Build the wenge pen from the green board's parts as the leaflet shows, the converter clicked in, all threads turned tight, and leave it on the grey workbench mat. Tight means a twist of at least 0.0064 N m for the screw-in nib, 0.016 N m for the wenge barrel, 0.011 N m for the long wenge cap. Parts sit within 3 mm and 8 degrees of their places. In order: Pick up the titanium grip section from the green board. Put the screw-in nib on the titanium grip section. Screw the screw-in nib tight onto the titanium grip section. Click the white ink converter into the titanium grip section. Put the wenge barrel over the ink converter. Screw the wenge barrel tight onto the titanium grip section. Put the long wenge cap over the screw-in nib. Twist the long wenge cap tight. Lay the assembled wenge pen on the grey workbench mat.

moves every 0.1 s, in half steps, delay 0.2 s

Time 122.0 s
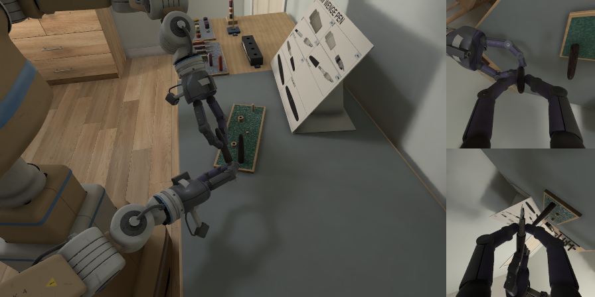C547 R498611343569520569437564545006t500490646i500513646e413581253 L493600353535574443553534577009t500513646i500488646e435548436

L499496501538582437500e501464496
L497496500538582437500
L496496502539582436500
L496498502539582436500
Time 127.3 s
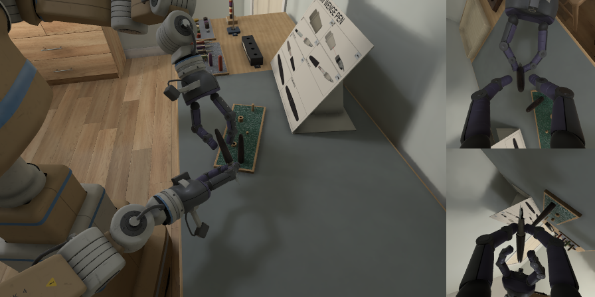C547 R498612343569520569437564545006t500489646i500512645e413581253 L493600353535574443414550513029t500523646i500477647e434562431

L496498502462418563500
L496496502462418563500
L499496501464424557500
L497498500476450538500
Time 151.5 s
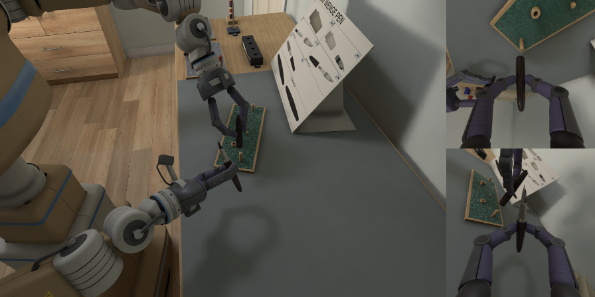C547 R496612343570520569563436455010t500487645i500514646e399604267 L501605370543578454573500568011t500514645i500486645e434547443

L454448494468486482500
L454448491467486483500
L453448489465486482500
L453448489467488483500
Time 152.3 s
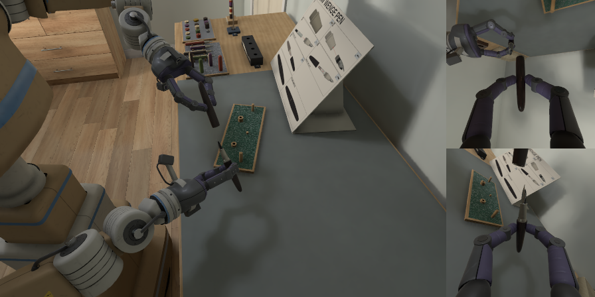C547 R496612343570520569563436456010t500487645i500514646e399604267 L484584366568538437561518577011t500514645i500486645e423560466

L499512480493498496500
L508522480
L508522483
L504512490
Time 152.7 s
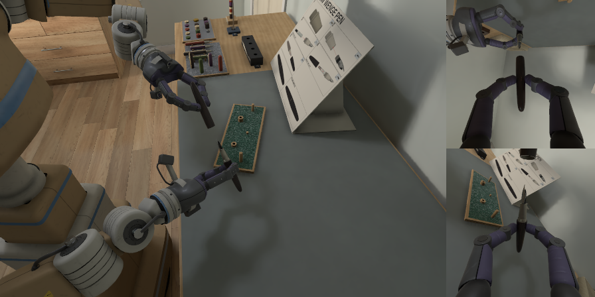C547 R496612343570520569563436455010t500487645i500514646e399604267 L483585363571531437559523577011t500514645i500486645e422566464

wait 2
L497498500
hold
L499498499
L500500497
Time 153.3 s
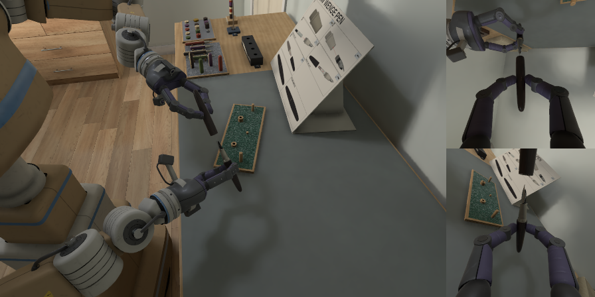C547 R496612343570520569563436455010t500487645i500514646e399604267 L484587361571531436559523577011t500514645i500486645e422568463

L500502494
L501502493
L502506491500498500500
L505512488
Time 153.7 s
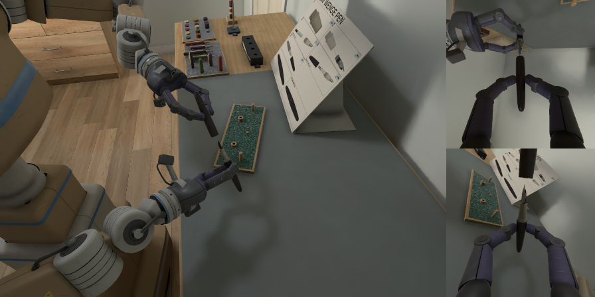C547 R496612343570520569563436455010t500487645i500514646e399604267 L484588361571531436559523577011t500514645i500486645e422569462

L508522485
L513530480e506514476
L513532480
L510524480
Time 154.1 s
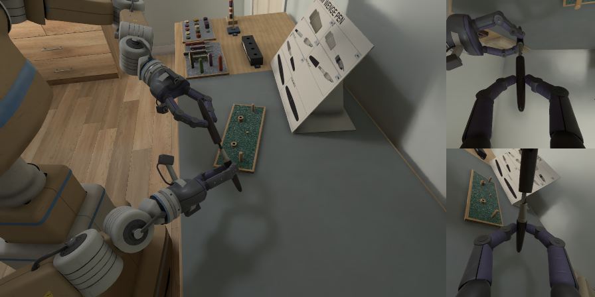C547 R496612343570520569563436455010t500487645i500514646e399604267 L487592358571531437559523578011t500514645i500486645e423571459

L506518487
L504512490
L504510493
L504508493
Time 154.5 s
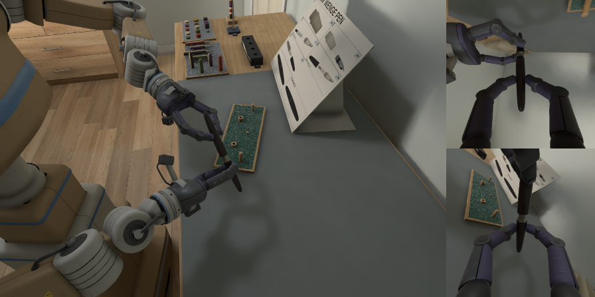C547 R496612343570520569563436455010t500487645i500514646e399603267 L489597354571531437559523578011t500514645i500486645e424574455

L501504496503508494500
L499502499509520487500
L500500503515528481500
L500498503515530481500
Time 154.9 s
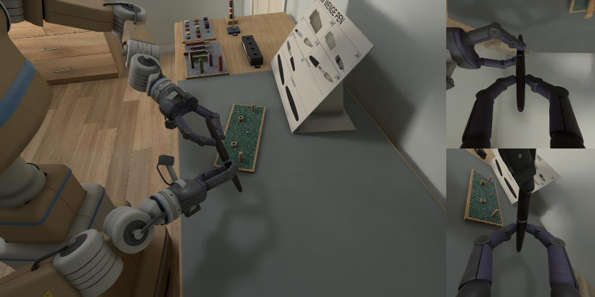C547 R496612343570520569563436455010t500487645i500514646e399603267 L490599353569530434564518574011t500514645i500486645e424574455

L500500503515532481500
L501498501515532481500
L503498503516532479500
L501498501516532479500
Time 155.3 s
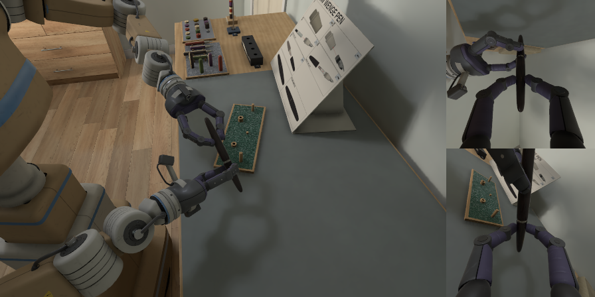C547 R496612343570520569563436455010t500487645i500514646e399603267 L490599354557528423581500559011t500514645i500486645e424570458

L501498501513532480500
L501498501513532480500
L500498500515530481500
L501496499516532479500
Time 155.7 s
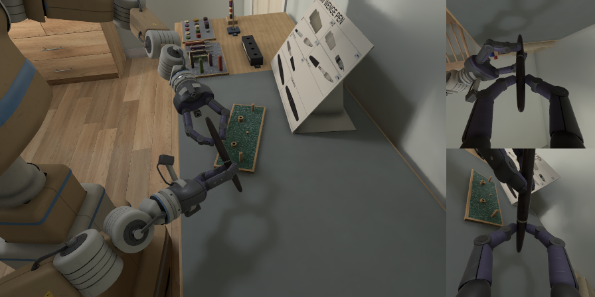C547 R496612343570520569563436455010t500487645i500514646e399604267 L490599354542529414591482538011t500514645i500486645e426566458

L501496499512526484500
L499498499507512493500
hold
hold
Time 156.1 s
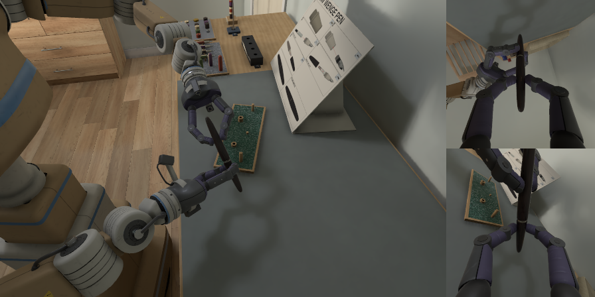C547 R496612343570520569563436455010t500487645i500514646e399604267 L490599354531533411593470521011t500514645i500486645e428562455

hold
Lt500494498i500508497
Lt500499500i500501500
Lt500502500i500498500
L499498499501498501500t500504500i500496500
L497496497506492508500t500507500i500494500
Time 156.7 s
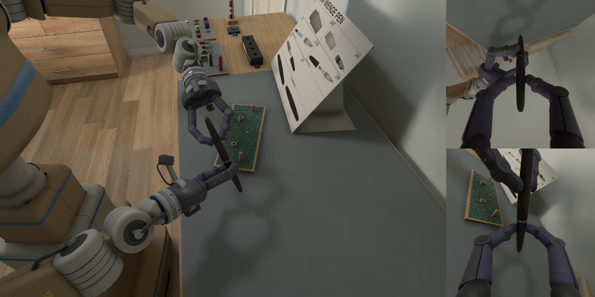C547 R496612343570520569563436455010t500487645i500514646e399604267 L490599354531533411593470521013t500515645i500485646e428562455

L497492497512484516500t500507500i500493500
L497492497515478522500i500495501
L497492497518476525500t500502501
L497492497518478525500
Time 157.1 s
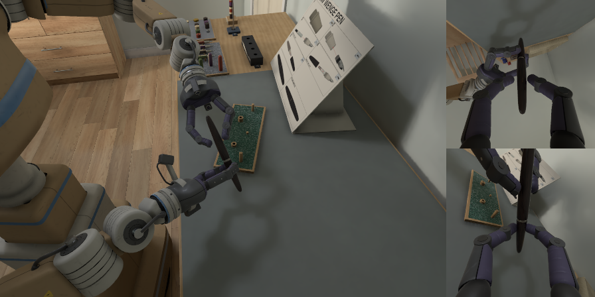C547 R496612344570520569563436455010t500487645i500514646e399603267 L490599354534541415593476526027t500522645i500479646e429558455

L497492497518478522500e517456469
L496494499518478522500
L497492497518478522500
L497492497517478523500
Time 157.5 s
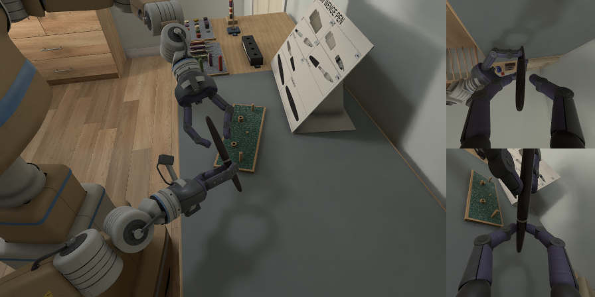C547 R496612343570520569563436455010t500487645i500514646e399604267 L490598354539556427591487539030t500523646i500477647e432550450

L497494497517478523500
L497494497518478525500
L497492497518478522500
L496494499512486514500
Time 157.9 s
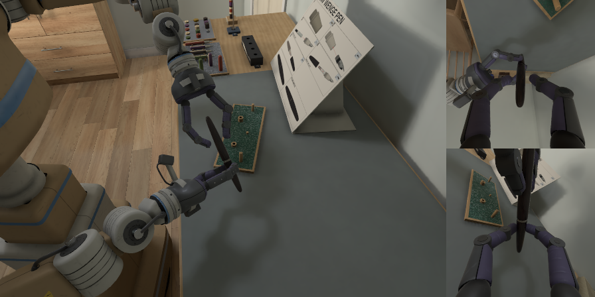C547 R496612343570520569563436455010t500487645i500514646e399604267 L490598354539571441585497552030t500523646i500477647e434543440

hold
hold
R499496501
hold
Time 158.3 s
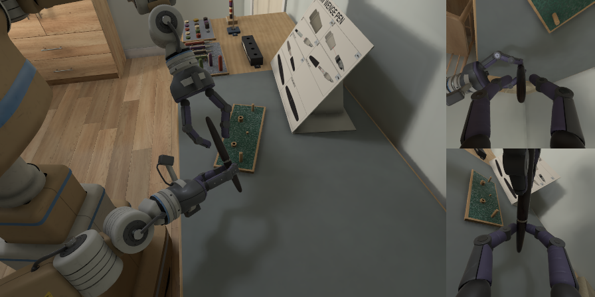C547 R496612343570520569563436455010t500487645i500514646e399604267 L490598353537578449581500559030t500523646i500477647e435540436

Lt500494500i500505500
L499496501
L500494503t500494500i500505500
Lt500494500i500505500
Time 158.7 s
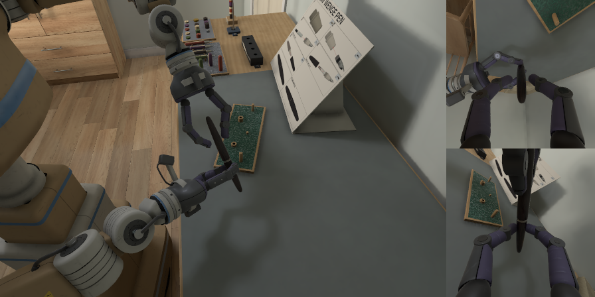C547 R496612343570520569563436455010t500487645i500514646e399604267 L490598354537578449581500559022t500519646i500480647e435539435

Lt500494500i500505500
Lt500494500i500505500
Lt500498499i500503499
L497496500500502500500t500495497i500508496
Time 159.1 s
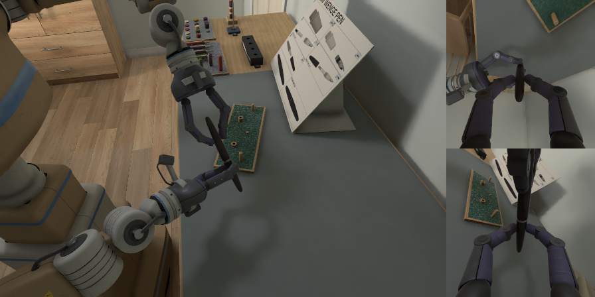C547 R496612343570520569563436455010t500487645i500514646e399604267 L490597354537578449581500559013t500513647i500483648e435539436

L497498500503508494500t500492496i500514494
L497498500516534477500t500491496
L497496503529562459500i500513495
L497496500536578449500
L496496502539582446500
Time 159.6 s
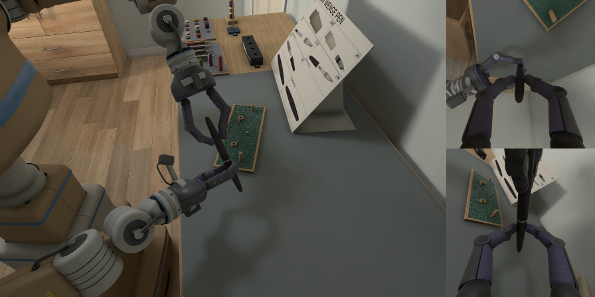C547 R496612343570520569563436455010t500487645i500514646e399604267 L490598354537578449589487544012t500513646i500485646e435537436

L496496502540584444500
L497496500540582444500
L497498500540582444500e495470487
L496496502540584444500
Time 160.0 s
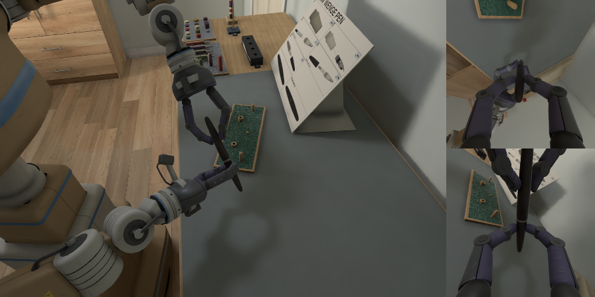C547 R496612343570520569563436455010t500487645i500514646e399604267 L490597354537578449584449482012t500513646i500485646e434532435

L496496502540584444500
L497496503539582446500
L499496501539582446500
L497496500539582446500
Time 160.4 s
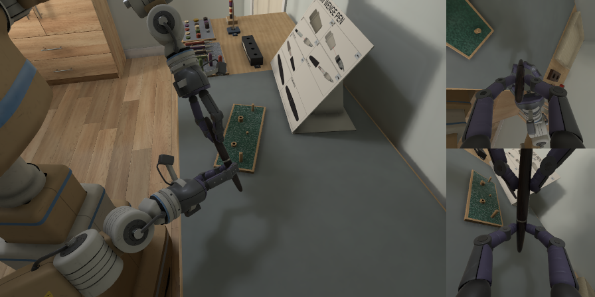C547 R496612343570520569563436455010t500487645i500514646e399604267 L490597354537577449532437429012t500513646i500485646e432526433

L496496502539582446500
L497496503540584444500
L497496503540582444500e498492490
L496496502536576449500
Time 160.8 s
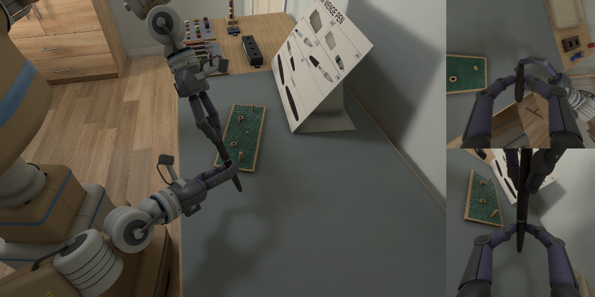C547 R496612343570520569563436455010t500487645i500514646e399604267 L490598354537577449463461415012t500513646i500485646e431521430

L497496503525552466500e501502496
hold
hold
hold
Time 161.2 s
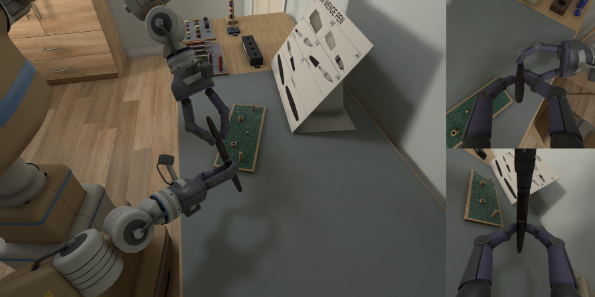C547 R496612343570520569563436455010t500487645i500514646e399604267 L490598354537578449423495437012t500513646i500485646e431520430

Lt500496499i500507498
Lt500499500i500501500
Lt500502500i500498500
L497496500497494503500t500504500i500496500
L497496500483466522500t500509499i500492499
L496498502469436542500t500509500i500493500
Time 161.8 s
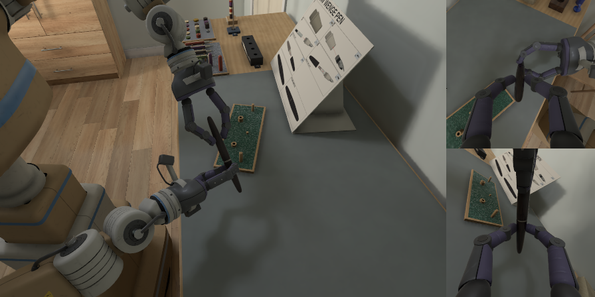C547 R496612343570520569563436455010t500487645i500514646e399604267 L490597354537578449424494435017t500516646i500483647e431520430

L497498503461418554500t500505500i500496500
L497498500460416556500
L497498500459412557500
L497498500459412557500
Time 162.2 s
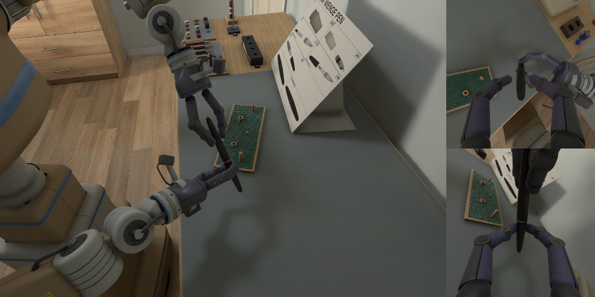C547 R496612343570520569563436455010t500487645i500514646e399604267 L490597354537578449473456414030t500523646i500477647e432525433

L497498500459414557500
L497498500460414556500
L497496500460414556500
L497496500460414556500
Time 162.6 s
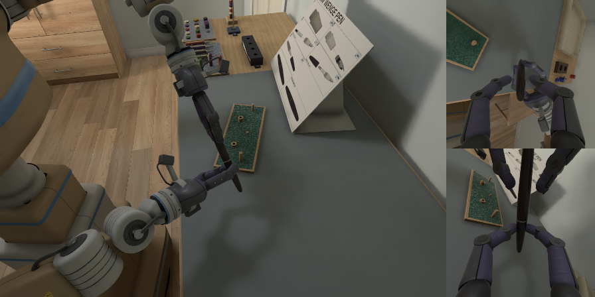C547 R496612343570520569563436455010t500487645i500514646e399604267 L490598354537578449545437437030t500523646i500477647e434532435

L497498500459416554500
L499498501459414557500e504528498
L497498503460416556500
L497496500459414557500
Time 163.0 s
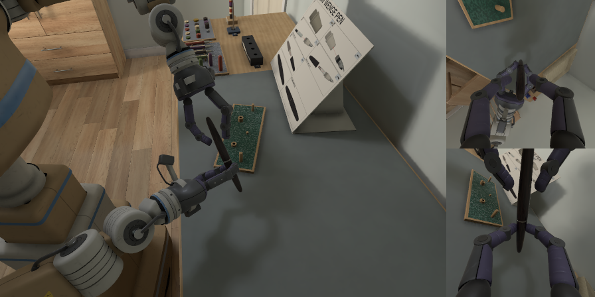C547 R496612343570520569563436455010t500487645i500514646e399603267 L490597354537577449590456497030t500523646i500477647e435538436

L497498500459414557500
L497496500460414556500
L497498500460416556500
L497498500460414556500
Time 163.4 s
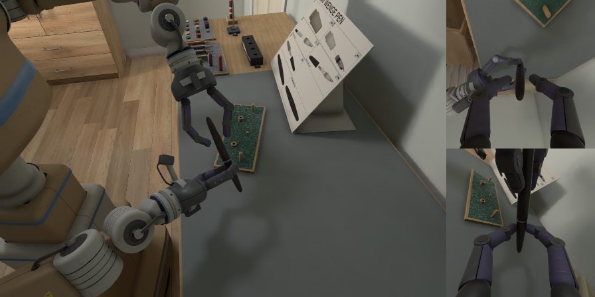C547 R496612343570520569563436455010t500487645i500514646e399603267 L490597354537577449581501559030t500523646i500477647e435544435

L497498500460414556500
L496496499459414557500e501520490
L497498500459416557500
L497498500460414556500
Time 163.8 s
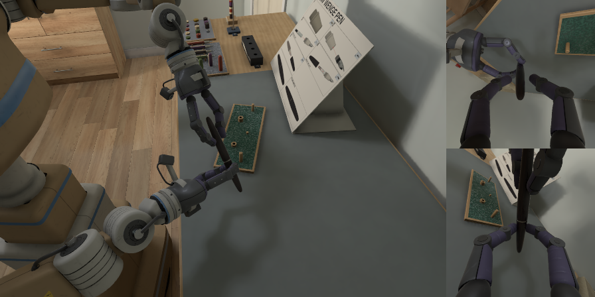C547 R496612343570520569563436455010t500487645i500514646e399603267 L490597354537578449523546586030t500523646i500477647e435549434

L496496502460416556500
L496496502459414557500
L497498500459414557500
L497498500460414556500
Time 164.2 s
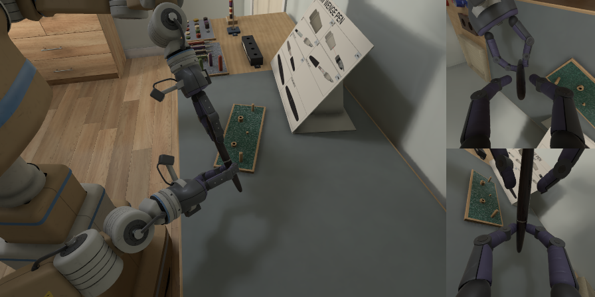C547 R496612343570520569563436455010t500487645i500514646e399603267 L490597354536578449452563561030t500523646i500477647e435554432

L497498500460414556500e500506494
L497498500459414557500
L499496501459414557500
L496496502460416556500
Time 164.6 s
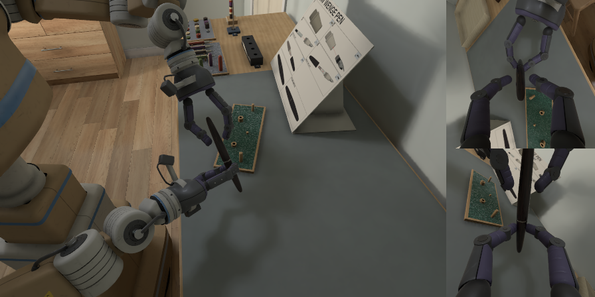C547 R496612343570520569563436455010t500487645i500514646e399604267 L490597354537578449410543501030t500523646i500477647e435557431

L496496502467428545500
L497498500473444535500
L497498500477452531500e496520480
L497496500483460525500e493534464
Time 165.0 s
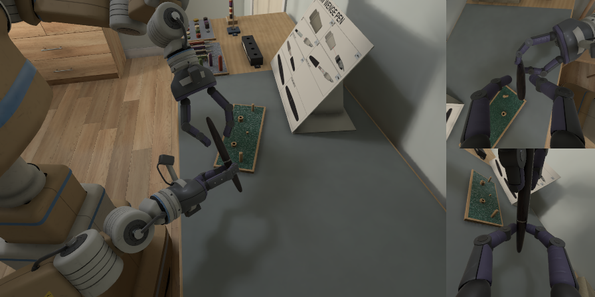C547 R496612343570520569563436455010t500487645i500514646e399604267 L490597354537577448415506448030t500523646i500477647e434561429

L497498500489478515500
hold
hold
hold
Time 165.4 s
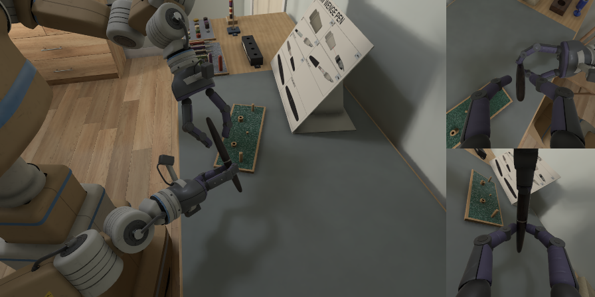C547 R496612343570520569563436455010t500487645i500514646e399604267 L490597354537577448426491434030t500523646i500477647e433565424

L499496501501498499500t500495500i500505500
L500498500
Lt500495500i500505500
Lt500495500i500505500
L496496502t500495500i500505500
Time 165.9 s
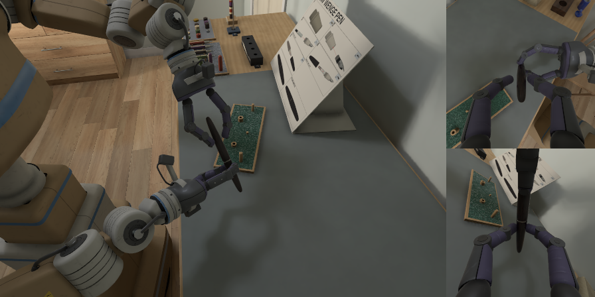C547 R496612343570520569563436455010t500487645i500514646e399604267 L491598353537577449426491433021t500518646i500481647e433565424

Lt500495500i500505500
L496496502i500505500
L494496500503506497500t500497498i500505498
L493496502516534477500t500494497i500509496e505484513
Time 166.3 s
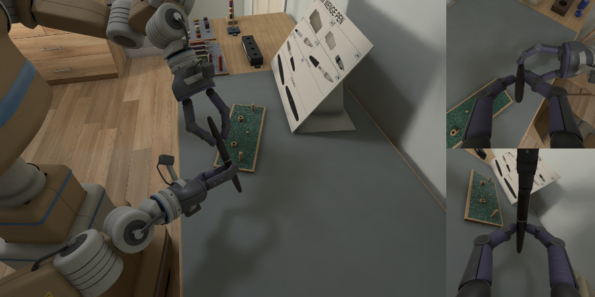C547 R496612343570520569563436455010t500487645i500514646e399604267 L491597354537577449426492433014t500515647i500484647e433565424

L493496502533568455500t500491496i500513494e508464529
L494496503541586443500e510452534
L497496503543590441500t500490496
L497496503541588443500
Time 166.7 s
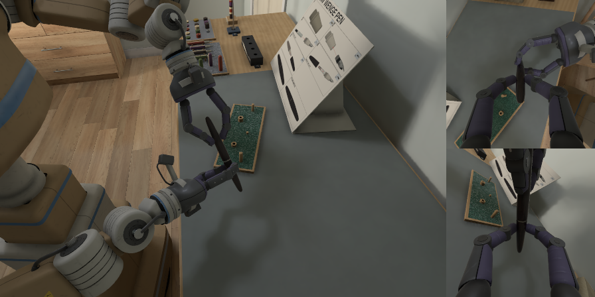C547 R496612343570520569563436455010t500487645i500514646e399604267 L490597353538578449408524468012t500514646i500486646e435560429

L497494503541588443500
L496494502543590441500
L496496502544590443500
L497496503543588441500
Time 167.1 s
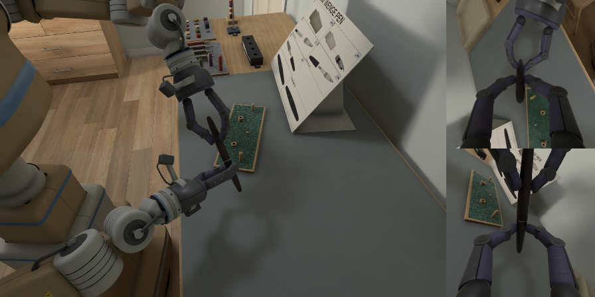C547 R496612343570520569563436455010t500487645i500514646e399604267 L490597354538577449427559535012t500514646i500486646e435555432

L497494503541586443500e502466510
L496494502541588443500
L496494502544588443500e501478499
L496494502543588441500
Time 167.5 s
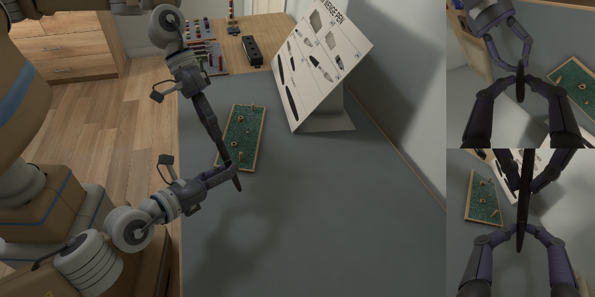C547 R496612344570520569563436455010t500487645i500514646e399604267 L490598354537577449492557581012t500514646i500486646e435549434

L497494500543590441500
L497494503541588443500
L497496503543588441500
L497494503544588440500
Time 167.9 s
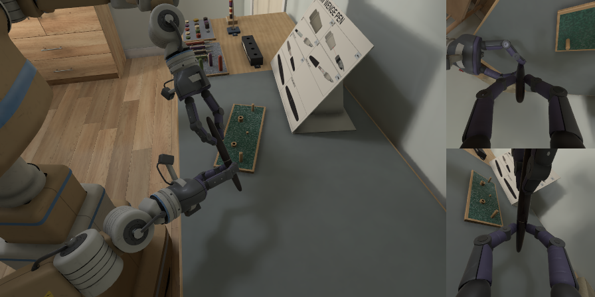C547 R496612343570520569563436455010t500487645i500514646e399604267 L490598353537578449562521576012t500514646i500486646e435545435

L496494502543588441500e497462500
L496494502543590441500
L497494503543588441500
L497494503543588441500
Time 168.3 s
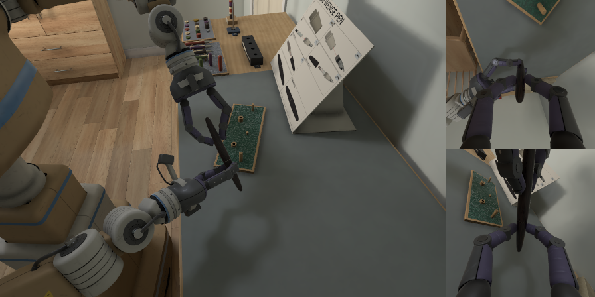C547 R496612343570520569563436455010t500487645i500514646e399604267 L490598354537577449593470523012t500514646i500486646e435538436

R499500499500500500500 L496494502543588441500
L496494502543588441500
L496494502543588441500
R499498499 L496494502544588443500
